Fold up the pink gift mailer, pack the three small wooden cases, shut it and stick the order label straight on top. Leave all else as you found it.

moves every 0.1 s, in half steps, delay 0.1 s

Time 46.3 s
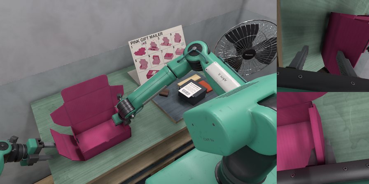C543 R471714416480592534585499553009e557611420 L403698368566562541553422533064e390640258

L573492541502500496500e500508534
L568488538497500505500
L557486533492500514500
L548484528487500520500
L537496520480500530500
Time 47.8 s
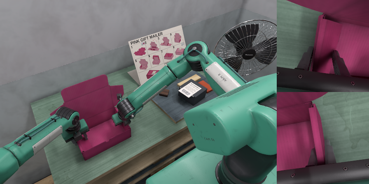C543 R471714416480592534585500552009e557611420 L424708385499599512585495552045e394623296

L487524495492498523481
L489514494499500511500
L490508493505500498490
L490508493508500498490
L490508493509500496490e492506480
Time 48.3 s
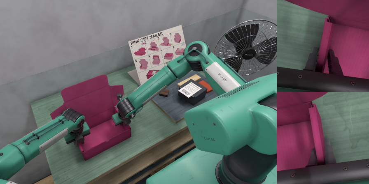C543 R471714416480592533585500553009e557612420 L421712385489599511585504553024e395624298

L492502494505500498490e495500484
L496502495501498503493e500500500
L499502497499498502495
L501502498499500502495
hold
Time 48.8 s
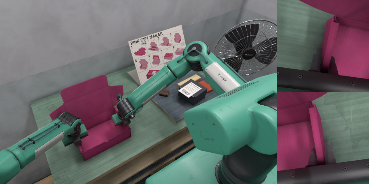C543 R470714416480592533585500553009e557611420 L419713384491599515585499553009e393624295

hold
L499504497513498509508
L499504497527498517500
L499510497533498520500
L501510498527500517508
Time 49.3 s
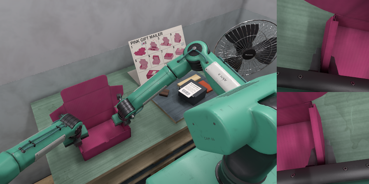C543 R470714416479592534584500553009e557611420 L419713384486596523585500553009e393625292

L502516496515500510500
L503522495507500504508
hold
L504522493
hold
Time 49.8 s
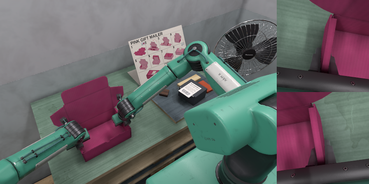C543 R471714416480592532584500554009e557611420 L419714385480592533585499553010e392627290

hold
hold
L500498500500500500500
hold
hold
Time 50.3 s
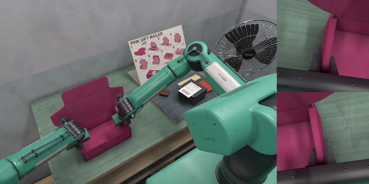C543 R471714416479592533584500554009e557612420 L419714385480593532584500554010e392626290

L504500497
hold
L503498499500500500500
hold
hold
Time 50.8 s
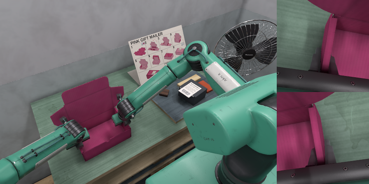C543 R471714416479592534585500553009e557611420 L419713385480593532585499553010e392626290

hold
R504500502502502501519 L501498498500500500518
hold
hold
hold
R501486498 L505488498505500503500
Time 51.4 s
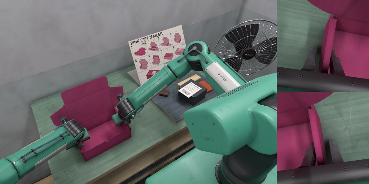C543 R471713416479592534585500553028e557611420 L419713385481593532585500553028e392626290

R501444498 L509458487506500506500
R505404498500504500506 L513426475
R517392498494512499500 L515404472e493456467
R532408499485524499514 L508398472498508499500e496450464
R547440505475540496500 L486402467491524495500
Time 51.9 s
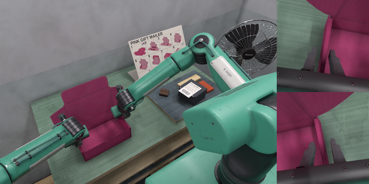C543 R472697416481592534587500549034e562601420 L421700381478591535585500553028e391621284

R562470508468550492515e545496513 L463416460484540492500
R566478508465556493500e549500515 L447430456482552488500
R572482514465556493511e559508518 L441442453480558487500
R584484529469556495500e572512518 L440446452480560487500
R596488549475554496500e586512517 L442444460481560490503
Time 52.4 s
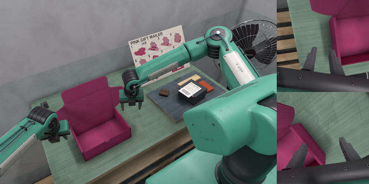C543 R487687419497599512600503506074e576598423 L410679370498596527598497518028e389613266

R602494568485544499500e594512511 L446446474486562492500
R601496583494534499500e592510506 L452448492494564494504
R600498589498528499500e585510502 L459452512503564499500
R600498589500528500500e581510498 L468454530511562501505
R601498590502528501500e575510495 L473454542517562502500
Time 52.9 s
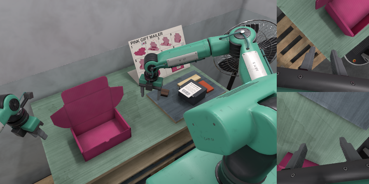C543 R513685438500600500594500467074e601600426 L396665365516598514592490461035e390611264

R601498590501528498500 L475456548519562503504
R600498589501528498500 L475456550520560504500
R600500589500528500500 L478464545519552503500
R600498589500528500500e546512490 L489478526511530501500
R599498587501530498500e534510491 L497492505
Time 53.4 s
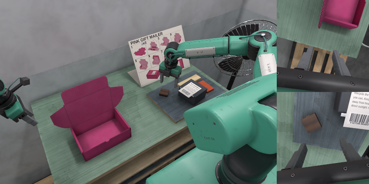C543 R540685463500600500582500443074e621604423 L389654378524595519558502418044e390610275

R597496586503530499500e528516494
R599498587502528501500e520514497 L500498496
R598502588500528500500
R586518580501524498500
R557556551503516499500
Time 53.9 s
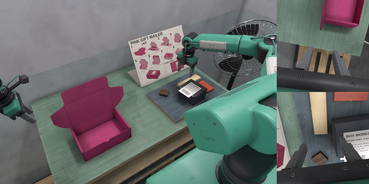C543 R567685487500600499564500423074e630607421 L388653379524595519554503416044e391610276

R526576523503508499500
R508552506
hold
hold
hold
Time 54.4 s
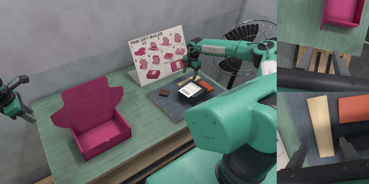C543 R575698495500600500558500418074e629614423 L388653379524595519554503416044e391610277

hold
hold
R498498495
L500500496
hold
hold
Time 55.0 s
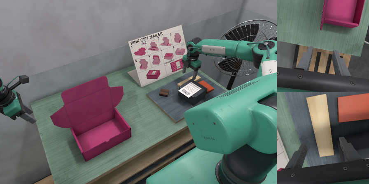C543 R574697494501600500558500418074e629614423 L388653379524595519554503416044e391610276

L501498498
R501500498
R508520502
R517548507500502500500
R517560507
R510554503
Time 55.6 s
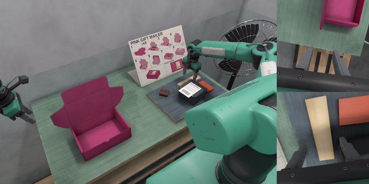C543 R576702495501600500557500418074e628616423 L388653379524595519554503416044e391610276

R503534499
R501512498
hold
R501496498500500500460
hold
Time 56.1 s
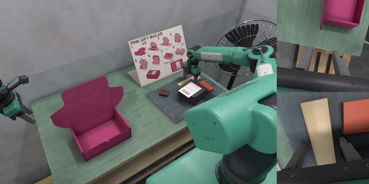C543 R577711495501600500557500418074e627620424 L388653379524595519554503416044e391610276

hold
hold
L501498498
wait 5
R502498496
hold
hold
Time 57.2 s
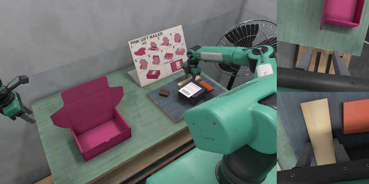C543 R577711495501600500557500418045e627620424 L388653379524595519554503416044e391610276

R502452496e501478498
R500408496e508456493
R497386494e509452491
R488396484e504458493
R459426458500502500500
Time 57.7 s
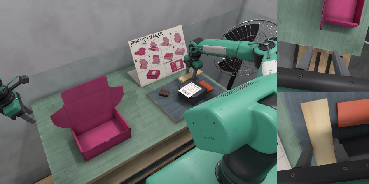C543 R577695495500600500557500418045e630613422 L388653379524595519554503416044e391610276

R431460429
R416484415
R409494411
R408498408e466482509
R408498408499502502500e459480510
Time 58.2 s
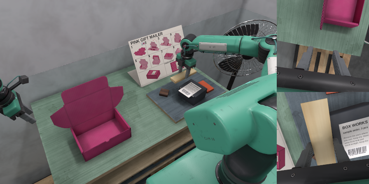C543 R559685478501600501556500417045e630606421 L388653379524595519554503416044e391610276

R410498409e453482511
R410500409e446486512
R409498411e439486513
R412498410e433488512
R412498410500502500500e426488511
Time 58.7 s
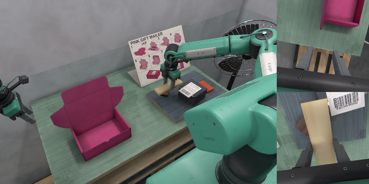C543 R534685453500600501555500417045e618600423 L388653379524595519554503416044e391610276

R410498409e418488509
R409498411e413488506
R411500412e410492502
R408502413e403496498
R406504416499502502500e397498493
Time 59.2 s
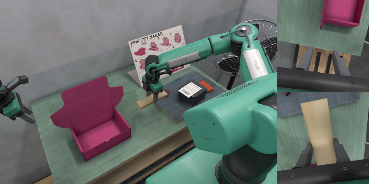C543 R510685429501600501555500416045e597596425 L388653379524595519554503416044e391610276

R403506423e393504488
R398508428e389512484
R397510429e390514477
R399512430e389518470
R398512432e390522464
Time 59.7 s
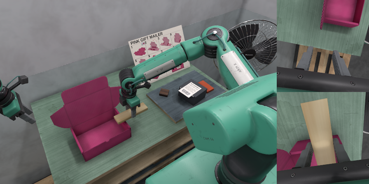C543 R482687409501600500554500416045e568597421 L388653379524595519554503416044e391610276

R397512434e391528458
R395510433e395530451
R405510436e403532448
R442504460e441522466
R482500486e479512489
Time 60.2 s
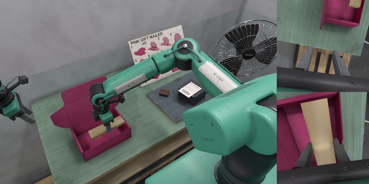C543 R454691391501600500554500416045e540603408 L387653379524595519554503416044e391610276

Re498502499
hold
hold
hold
hold
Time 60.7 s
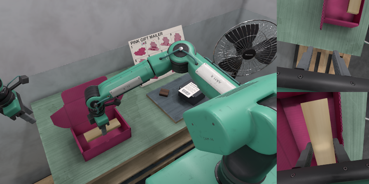C543 R451691389500600500554500416045e537603407 L388653379524595519554503416044e391610276

R504498502
hold
hold
hold
hold
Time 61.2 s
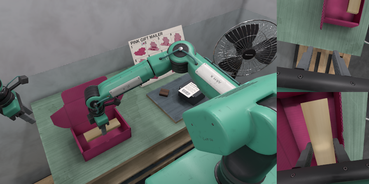C543 R451692389500600500554500416045e537604407 L388653379524595519554503416044e391610276

R503530499
R503564499500502500500
R502576501
R502570501
R503558499
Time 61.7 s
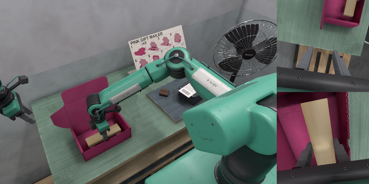C543 R451705389501600500553500415045e535610407 L388653379524595519554503416044e391610276

R505546498
R504530500
R503520499
hold
R503502499
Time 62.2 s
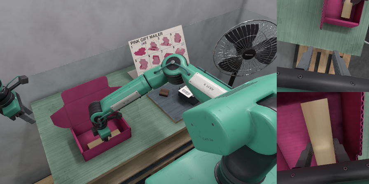C543 R451714389501600500553500415045e534617407 L388653379524595520554503416044e391610276

hold
hold
R503498499
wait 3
R503498499500500500512
hold
hold
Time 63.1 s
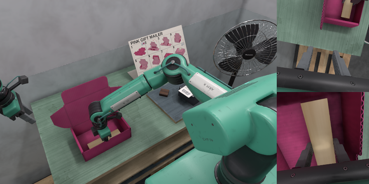C543 R451714389501600500553500415055e534617407 L388653379524595519554503416044e391610276

hold
R503482499
R503442499
R506406501500500500504
R517392507
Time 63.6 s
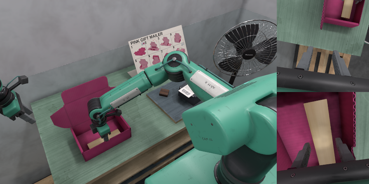C543 R451706389501600500553500415061e534614407 L388653379525595519554503416044e391610276

R536406522500500500515
R570440547
R597468565500500500515e591472546
R607480575e601476545
R608482574498500499515e604482539
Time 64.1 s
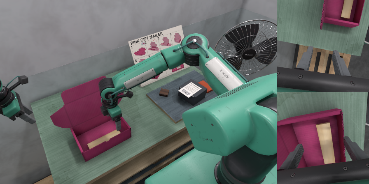C543 R467689401500600501553501415091e551601415 L388653379525595519554503416044e391610276

R609482572e605486533
R607484571500500500504
R610490570
R613494569
R614496567e604502510
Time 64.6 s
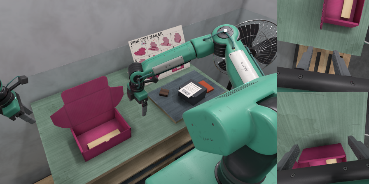C543 R496685420500600500553500415110e581597424 L388653378525595520554503416044e391610276

R613498565e600504504
R613498565e600510499
R613498565e599514494
R613498565e597516488
R613498565e590516484
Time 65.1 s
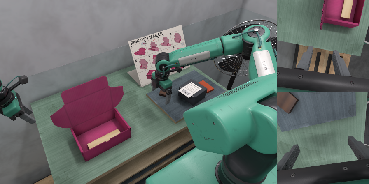C543 R526685438500600500553500415110e611598424 L388653379525595519554503416044e391610276

R613498565e585520482
R611498564e584530479
R613500565e579544479
R613498565e572534475
R613498565
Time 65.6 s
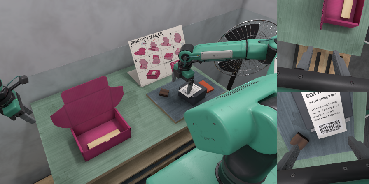C543 R557685456500600500553500415110e637605418 L388653379524595519554503416044e391610276

R611498564
R611498564
R609500563
R608504562e524508485
R593522554
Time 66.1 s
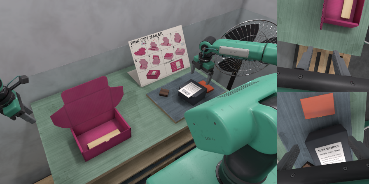C543 R587685474500600500553500415110e652612410 L388653379524595519554503416044e391610276

R559558534
R526574514
R505546503
hold
hold
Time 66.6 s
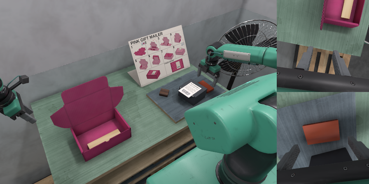C543 R598697481500600500553500415110e654616410 L388653379524595519554503416044e391610276

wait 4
R499498497
hold
R499498497
hold
R499500497
R499522497
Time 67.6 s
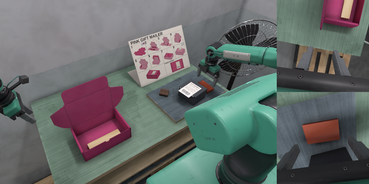C543 R597697481500600500553500415110e654616410 L388653379524595519554503416044e391610276

R497550496
R498560499
R500552500
R501532498
hold
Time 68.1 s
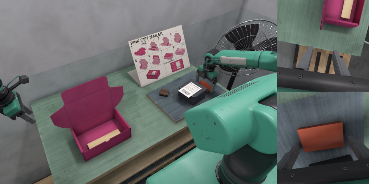C543 R597709481500600500553500415110e651619412 L388653379524595519554503416044e391610276

hold
R499496497500500500473
hold
hold
hold
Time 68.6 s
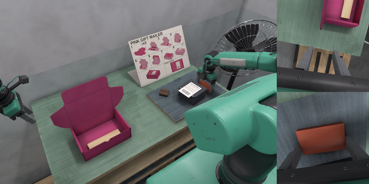C543 R597711481500600500553500415094e651620412 L388653379524595519554503416044e391610276

hold
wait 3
R501454498
R499408497
R497388494
R487396486500496500500
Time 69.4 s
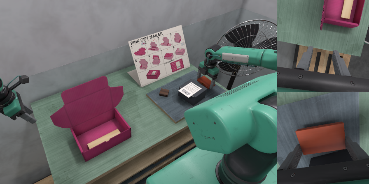C543 R597698481500600500553500415094e653617411 L388653379524595519554503416044e391610276

R453426468500482500500
R419460448499468497500e477478513
R398484436499462497500e464478521
R392494431500462500500e457480525
R393498429499460502500
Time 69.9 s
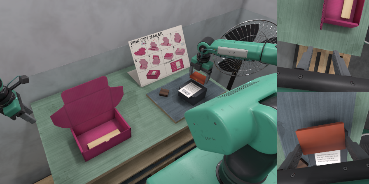C543 R578685469501600501572500430094e651612411 L388653379524595519554503416044e391610276

R394498430499460502500
R394500430500460500500
R394498432500460500500e428484532
R394498432500460500500e422482531
R394498432499460502500e416486530
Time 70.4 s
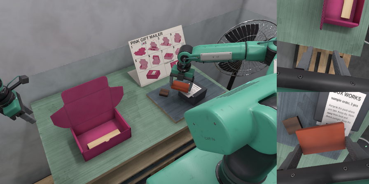C543 R550685451501600501592500462094e637608419 L388653379524595519554503416044e391610276

R395498433499460502500e411488527
R395498433500460500500
R394498430500462500500
R394498432499462502500
R394500435499460502500e392496511
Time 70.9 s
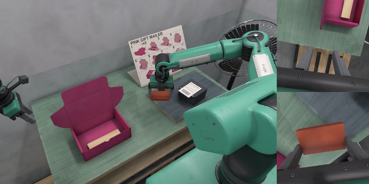C543 R520685433501600500600499498094e613605425 L388653379524595519554503416044e391610276

R393500436500462500500
R392504440500466500500
R389508445500468500500
R387510453499472502500e379516485
R386512459501476503500e382518478
